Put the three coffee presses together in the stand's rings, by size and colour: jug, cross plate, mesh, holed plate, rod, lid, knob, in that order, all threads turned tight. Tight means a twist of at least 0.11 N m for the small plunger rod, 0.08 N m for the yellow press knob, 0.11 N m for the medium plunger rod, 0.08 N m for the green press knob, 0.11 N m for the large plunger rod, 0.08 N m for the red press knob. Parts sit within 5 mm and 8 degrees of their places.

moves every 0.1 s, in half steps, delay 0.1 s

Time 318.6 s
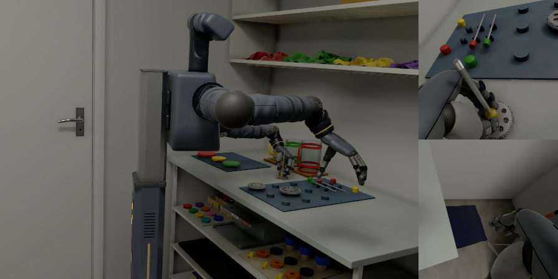C511 R600582558500600500596500471096t515488623i521606624m504606625r487607622l472604602e517532510 L596636768482594471415501553007t514464623i524442625m505441625r490458556l478458551e517583762

L498504499t501492498i499504499m500505498r500499500
L498502499t500501500i500499500m500499500r501501500
L498500500t500502500i500498500m500498500
L498498500500498500500t500503500i500497500m500496500
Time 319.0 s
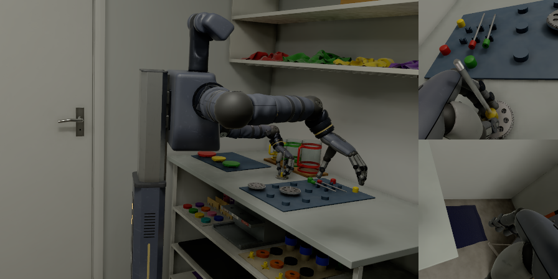C511 R600583558500600500596500471096t515488623i521606624m504606625r487607622l472604602e517532510 L596636768482594471415500553010t514465623i524440625m505440624r490458556l478458551e517583762

L499500502500470500500t500504500i500497500m500495500
L497500503500434502500t501508501i500492500m500492501r499500503l500501503
L494500501500414500500t501507501m501494501r499501503
L494498499500410498500r500501507l501502506
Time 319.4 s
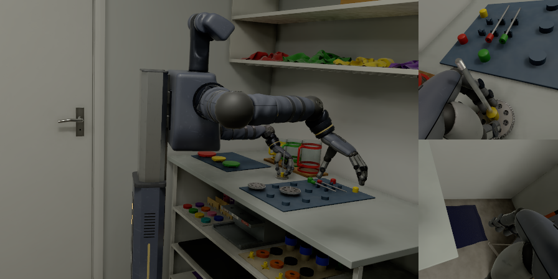C511 R600583558500600500596500471096t515488623i521606624m504606625r487607622l472604602e517532510 L596636769491594467403499523022t514471624i524434625m505433625r490458557l478459552e507587763

L497498495500412498500t500503500m501498500l500501503e418534491
L498498492500412500500m501499500l501502504e443548466
L499500494498410500500r500500502l501501503e464554451
L499500496498410499500r499500502
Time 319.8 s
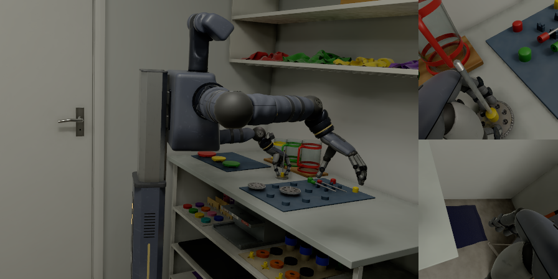C511 R600582558500600500596500471096t515488623i521606624m504606625r487607622l472604602e517532510 L596636768514594469409500458029t515475624i524431625m506431625r491459563l478461557e489595761

L499500496500410500500l500500502
L497500497500408500500r500500502
L499500494500408500500
L501502494500410502500
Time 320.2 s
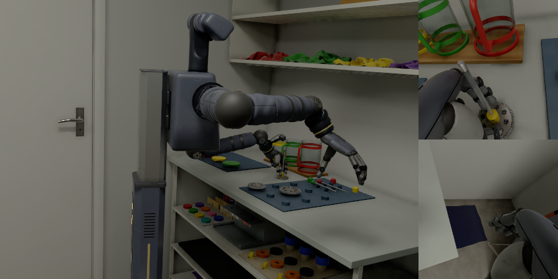C511 R600582558500600500596500471096t515488623i521606624m504606625r487607622l472604602e517532510 L596636768532594485455500410029t515475624i524431625m506431625r490459566l478461559e489607746

L502502491499410502500
L502502491499412502500e586508428
L502500491500440502500
L503500495500476502500
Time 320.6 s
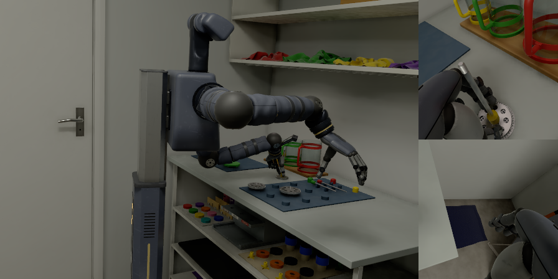C511 R600583558500600500596500471096t515488623i521606624m504606625r487607622l472604602e517532510 L596636768535593506518500402029t515475624i524431625m506431625r490459566l478461560e504613728

hold
L500500500499500502500
L500500498
Lt500498500i500502500m500503500
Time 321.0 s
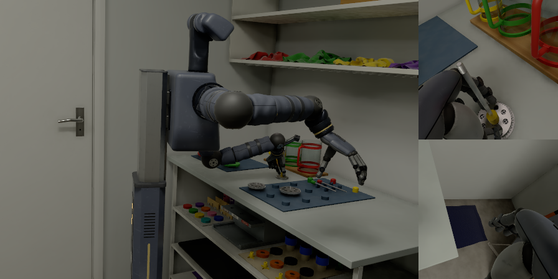C511 R600582558500600500596500471096t515488623i521606624m504606625r487607622l472604602e517532510 L596635768534594508523500403029t515475624i524431625m506431625r490459566l478461560e508613726

Lt500490500i500510500m500511500
Lt501496500i500501500m500502500
Lt501500500i500501500m500502500
Lt500497500i500505500m500505500
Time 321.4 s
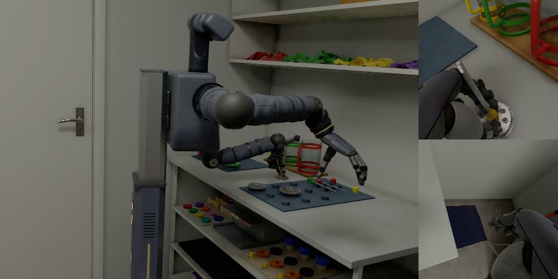C511 R600583558500600500596500471096t515488623i521606624m504606625r487607622l472604602e517532510 L596636767534594508523500403018t515469624i524436625m506436625r490459566l478461560e508613726

Lt500497500i500504500m500505500
Li500505500m500505500
Li500503500
Lt500492498i499505499m500505498r500500499l500500499
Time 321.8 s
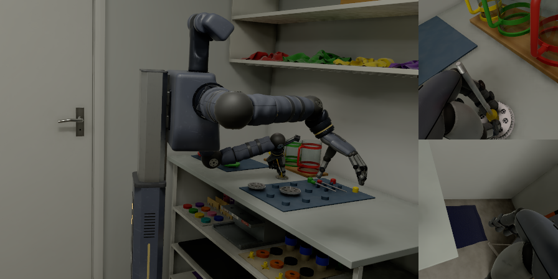C511 R600583558500600500596500471096t515488623i521606624m504606625r487607622l472604602e517532510 L596636767533594508522500403013t515468624i524440625m506440626r490459566l478461560e508613726

Lt501487496i499506498m499507497r500500497l501500497
Lt501487496
L500504500t501486495i499505497m499507496r500500497l501499497
L500508502500502500500t501485495i498507497m500508496r500500497l501499497
